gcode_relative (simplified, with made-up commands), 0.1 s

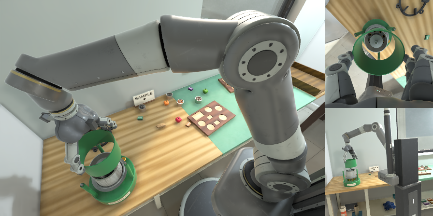R 544 332 322, 0 -2 -100, 49 -87 2, 137, tips 0 -82 177, 30 96 176, 0 78 179, -30 96 176. Camera 184 353 767, 48 -50 -72, -74 -67 -4

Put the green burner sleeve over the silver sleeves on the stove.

G91 G1 X-0.4 Y2.6 Z-3.7 A0.0 B0.0 C0.0 S122.2
